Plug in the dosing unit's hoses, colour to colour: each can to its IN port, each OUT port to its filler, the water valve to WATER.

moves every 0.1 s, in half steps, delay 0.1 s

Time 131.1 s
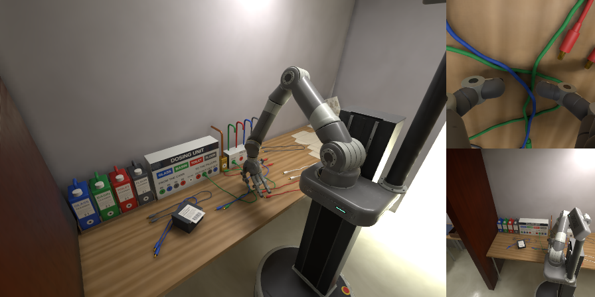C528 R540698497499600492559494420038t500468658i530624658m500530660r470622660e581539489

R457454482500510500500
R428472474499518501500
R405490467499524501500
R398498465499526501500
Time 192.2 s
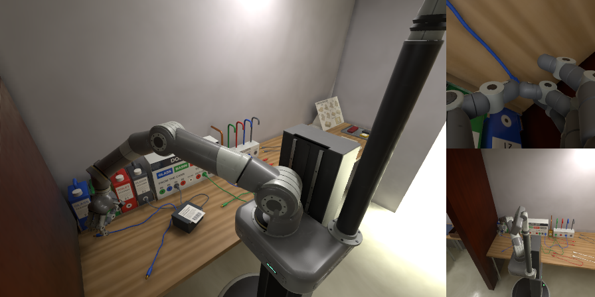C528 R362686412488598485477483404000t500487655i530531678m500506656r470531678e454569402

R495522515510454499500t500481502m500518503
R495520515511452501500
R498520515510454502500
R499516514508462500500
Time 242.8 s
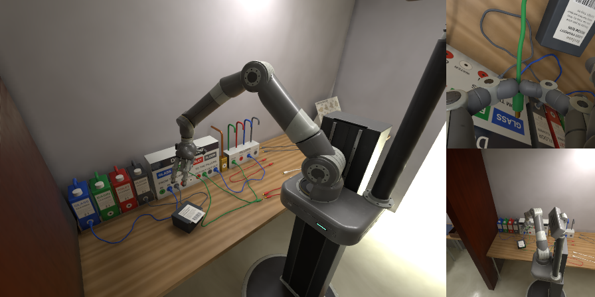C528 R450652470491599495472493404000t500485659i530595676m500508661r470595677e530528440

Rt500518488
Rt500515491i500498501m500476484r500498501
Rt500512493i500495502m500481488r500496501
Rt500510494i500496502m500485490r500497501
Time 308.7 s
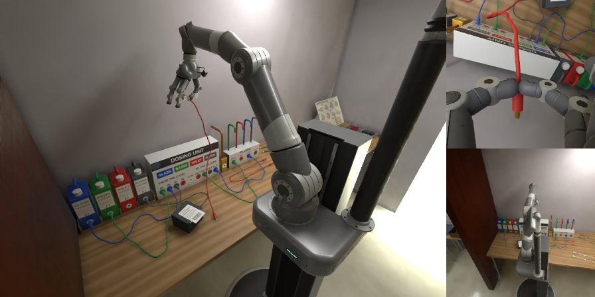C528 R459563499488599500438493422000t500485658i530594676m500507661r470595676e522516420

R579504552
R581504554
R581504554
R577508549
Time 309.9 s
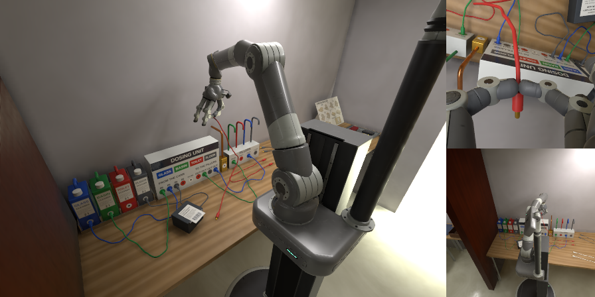C528 R485590510489599500435493424000t500485658i530594676m500507661r470595676e532513421

R456578451503504500500e495494486
R449576444500504500500e485496486
R437574436
R430570431500502500500
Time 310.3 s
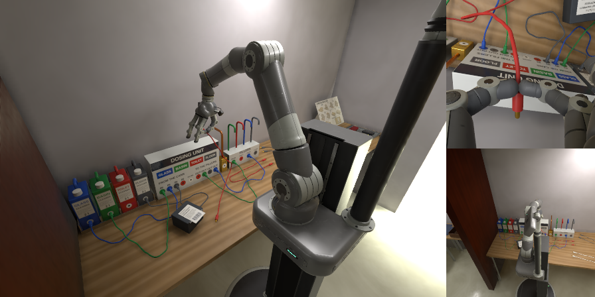C528 R473611498489599501433493426000t500485658i530594676m500507661r470595676e530511417

R424566428500504500500
R424562428
R424562428500502500500
R424562428
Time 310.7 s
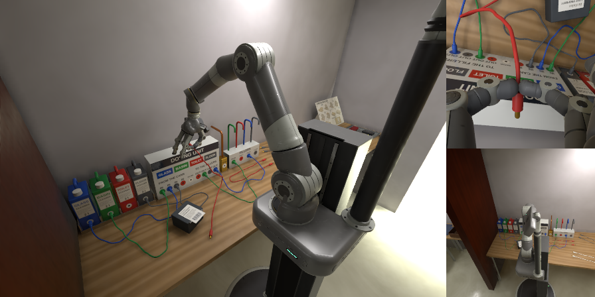C528 R457626482490599501432494427000t500485658i530594676m500507661r470595676e523513415

R424562428500502503500
R423564429500504503500
R424566431498504504500
R424566434496504504500
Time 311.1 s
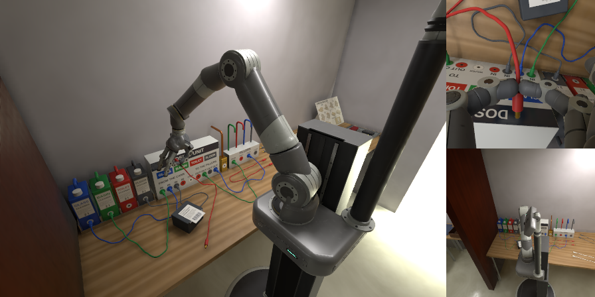C528 R439640466489599501430493429000t500485658i530594676m500507661r470595676e513517413

R424568437494504505500
R424570439494504508500
R424572442494504511500
R424574442492504512500
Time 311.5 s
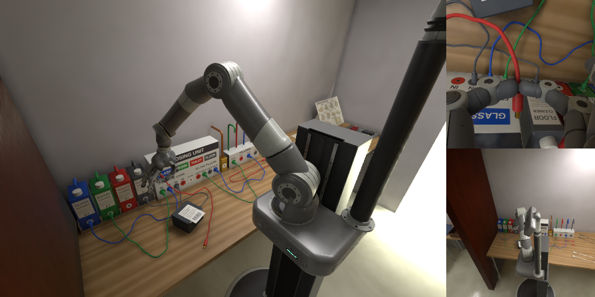C528 R422656452485599497428487432000t500485658i530594676m500507661r470595676e501525413

R423576448489504515500
R423578451488504516500
R424578455488506519500
R423578453488506519500
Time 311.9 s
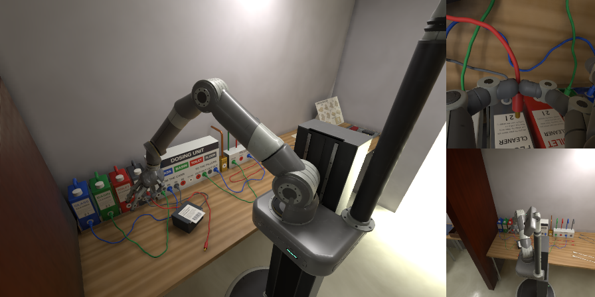C528 R407671441477597491427476435000t500485658i530594676m500507661r470595676e490538417

R424576461489506518500
R428572471491506517500
R437560492491504514500
R448546517495502510500
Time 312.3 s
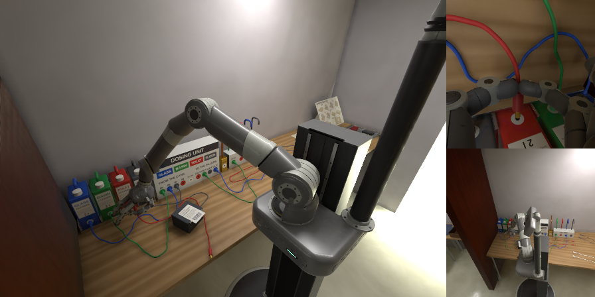C528 R388690431464592483428461442000t500485658i530594676m500507661r470595676e482555423

R460532533
R471520534
R486508523500500503500t500517489m500474480r500499501
R498502510t500514492i500497502m500478485r500496502
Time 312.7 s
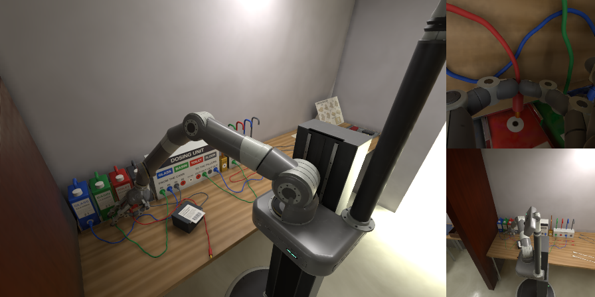C528 R380697436462591482429459443000t500485658i530594676m500507661r470595676e478569426

Rt500511494i500495502m500483489r500494502
Rt500509495i500497501m500485491r500497501
Ri500501500r500501500
R499498501r500503499
R496498504497502500500
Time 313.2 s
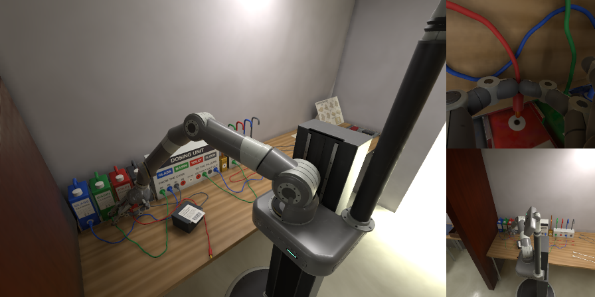C528 R380697437461590482429458443000t500485659i530591677m500508661r470591678e478569427

R491498508494504497500
R488500511494502497500i500501499r500501499
R488500511496502498500
R491502511
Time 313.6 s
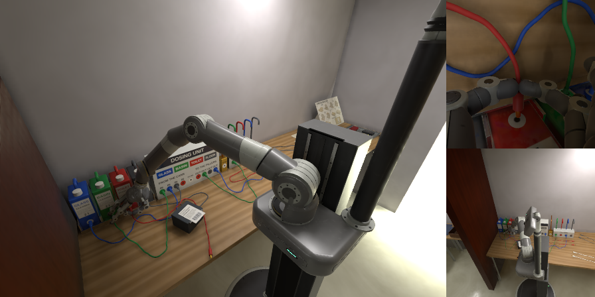C528 R378697438462590480428457445000t500485659i530593677m500508661r470593677e477572427

R491502511
R492502510
R492502510
hold
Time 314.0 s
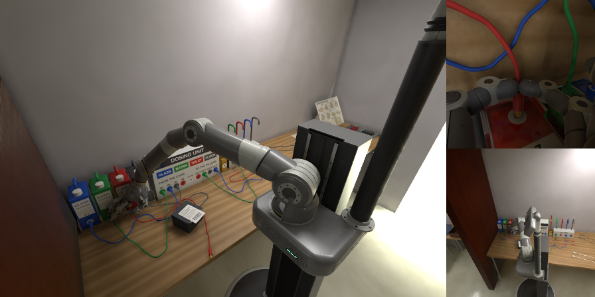C528 R376697441462590479427457446000t500485659i530594676m500508661r470594676e476576427

R497500503t500511494m500484490r500501500
Rt500512492m500481487
Rt500514491m500478485
Rt500516489m500475481
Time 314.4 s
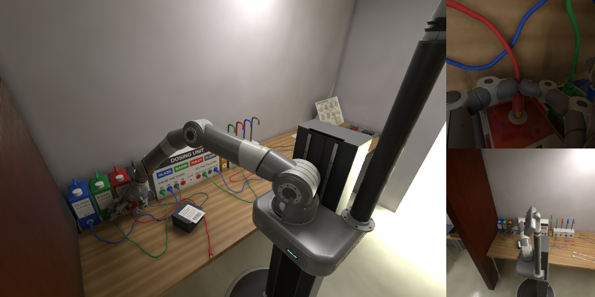C528 R376698441462590479427457446000t500485659i530594676m500507661r470595676e476577427

R498494504501498501500t500518488m500473479
R498490504506498503500t500519487m500472478
R498488507507498505500
R498488507507496505500
R498486510507496505500
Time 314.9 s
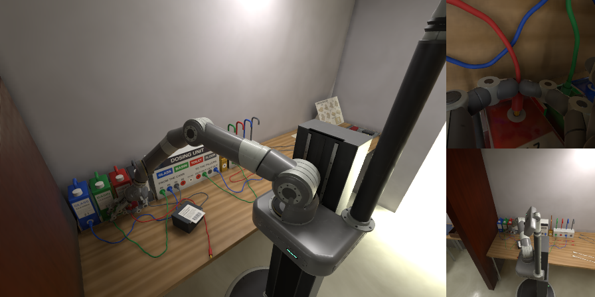C528 R376697441461590481428458445000t500485659i530594676m500507661r470595676e477574427

R497484511505496506500
R497484511505496506500
R495482512507498505500
R492482515507498505500
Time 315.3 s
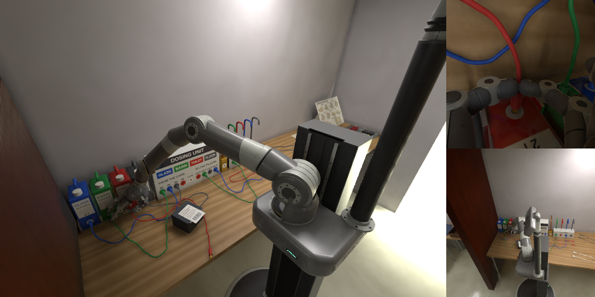C528 R376696442459590482432457441000t500485659i530594676m500507661r470595676e478573428

R488482519507498505500
R486484521505498506500
R485484525507498507500
R481482530
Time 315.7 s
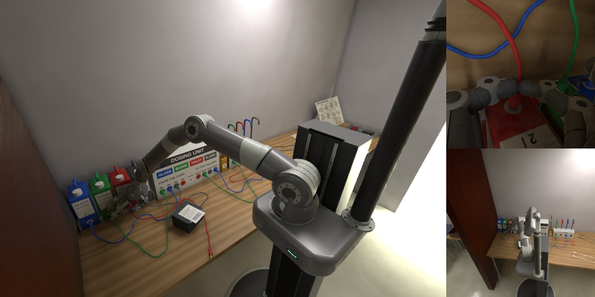C528 R375695442458589484433457439000t500485660i530594676m500507661r470595676e478572428

R478480533508500506500
R478482533
R480482534
hold
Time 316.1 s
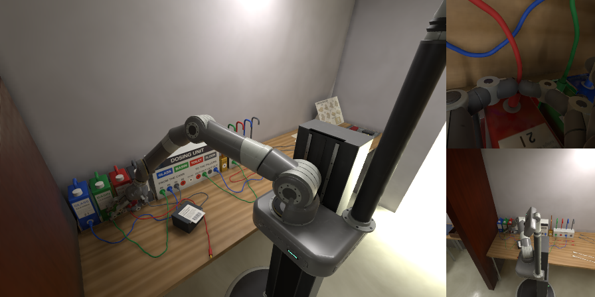C528 R375694443457589485434458438000t500484660i530594676m500507661r470595676e478572428

R480482534
hold
R482486527504500504500
R483484526504502504500
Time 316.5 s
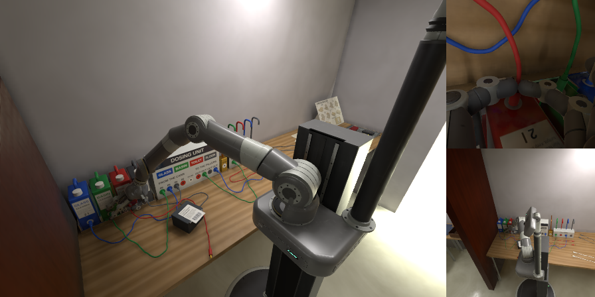C528 R375694444457589485434458438000t500484661i530594676m500507661r470595676e478572429

R483484526506504503500
R483484526506506503500
hold
R484484528504504504500
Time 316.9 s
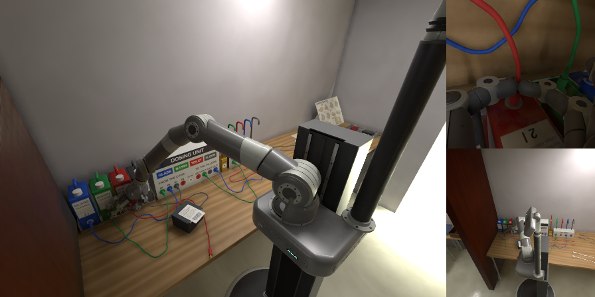C528 R375694444457589486432458440000t500484661i530594676m500507661r470595676e478572428

hold
hold
R488488519
R494492511
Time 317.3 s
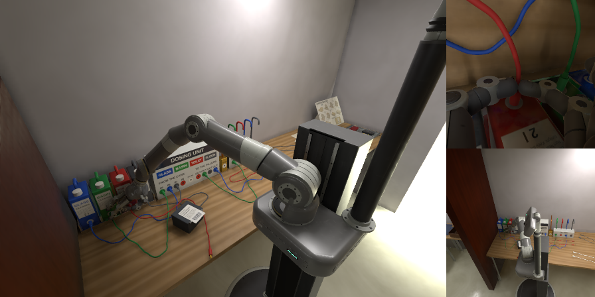C528 R375694444456589486432457441000t500484661i530594676m500507661r470595676e478571428

R497494503506502503500
R502498496
hold
R503498497
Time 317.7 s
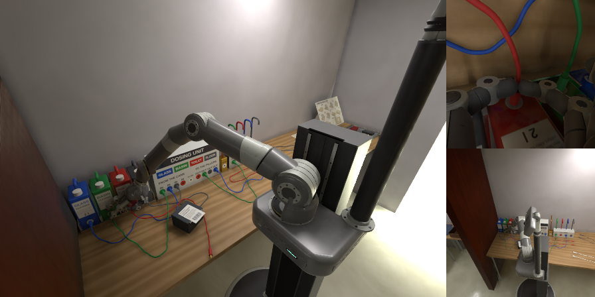C528 R375694444455589489432458440000t500484661i530594676m500507661r470595676e478569428

R502498496
hold
Rt500521485i500501500
Rt500513489i500508496m500482486r500508496
Rt500497495i500520489m500504495r500520489
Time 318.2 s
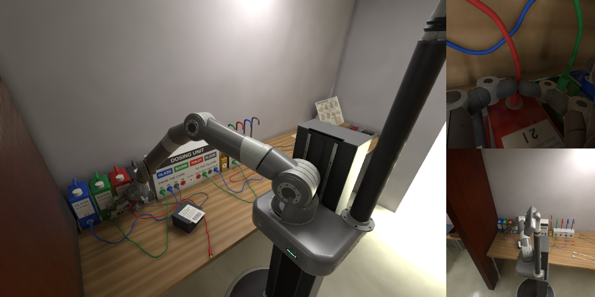C528 R375694444455589489432458440000t500484661i530595676m500507661r470595676e478569428

R500496497t500486499i500523486m500520499r500520488
R501496499t500484498i500520487m500524500r500516489
Rt500485500i500513490r500514489
R503498500t500492500i500508493m500509501
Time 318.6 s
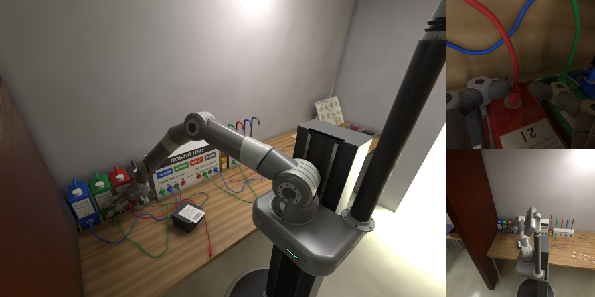C528 R375694443455589489432458440023t500475658i530617663m500521659r470614665e478569427

R508484500t500498500m500502500
R518468500
R526460496500500497500
R530460486502500493500
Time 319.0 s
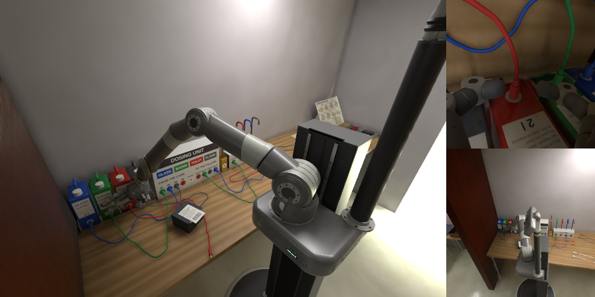C528 R378689443455589489432458440039t500468658i530624657m500530660r470624657e480565428

R537456464505502485500
R547452444508504476500
R552450432510504472500
R552452432510504469500
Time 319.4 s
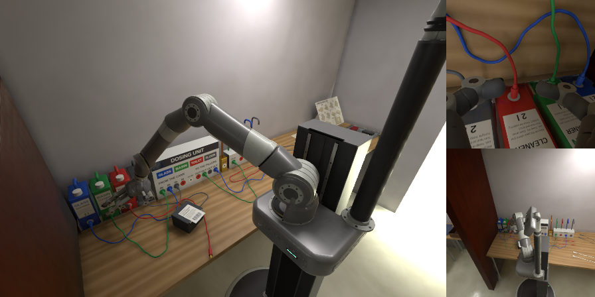C528 R386681436464593493427467440038t500468658i530625657m500530660r470624657e481550417

R542460448508504474500
R527472465507504481500
R514486482
hold
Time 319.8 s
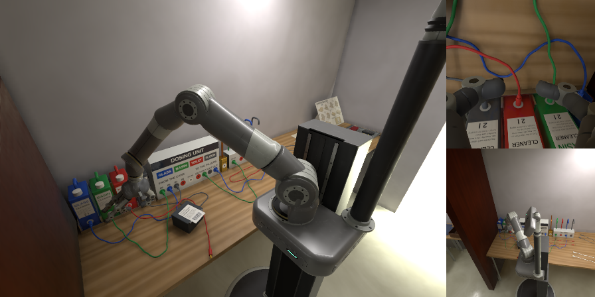C528 R395672424481598500421485441038t500468658i530625657m500530660r470624657e480540399

hold
hold
hold
B494500500
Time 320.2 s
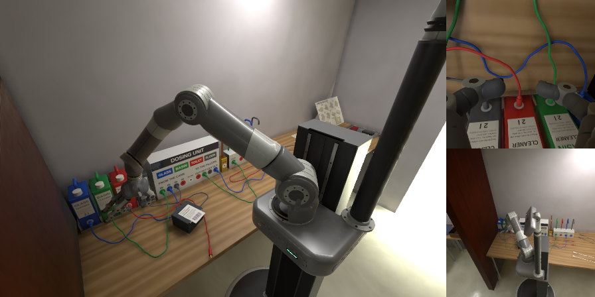C528 R396672424482598500420485441038t500468658i530625657m500530660r470624657e480540398

B483500500
B470500500
B460500500
B452500499
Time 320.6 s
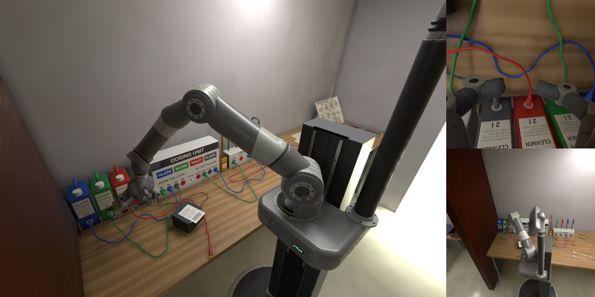C528 R401672428482598500420486441038t500468658i530625657m500530660r470624657e485540402

R501500499 B445500499
B440500499
B437500500
B437500500
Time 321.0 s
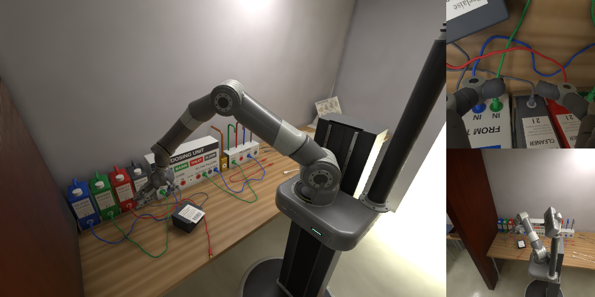C528 R424672445482598500420486441038t500468658i530625657m500530660r470624657e504540417

B439500499
B444500499
B451500500
B460500500
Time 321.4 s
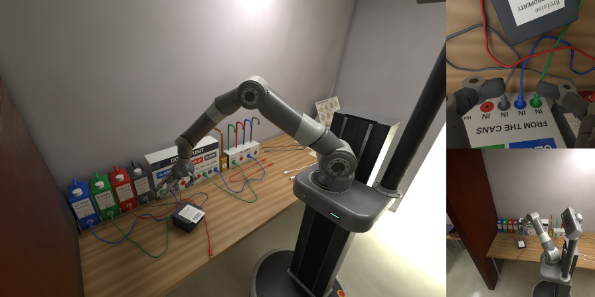C528 R445672461482598500420485441038t500468658i530625657m500530660r470624657e526540433

B471500500
B483500500
B494500500
hold
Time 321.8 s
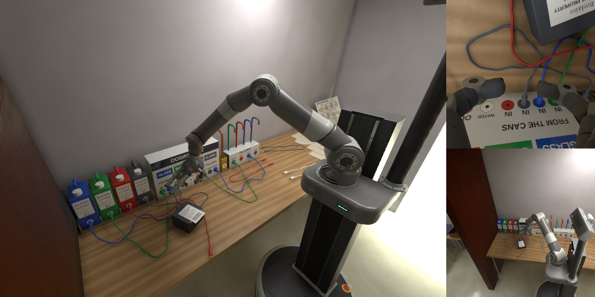C528 R454672468482598500420485441038t500468658i530625657m500530660r470624657e537540441

hold
hold
R501500499500502500500
R503502489500514500500
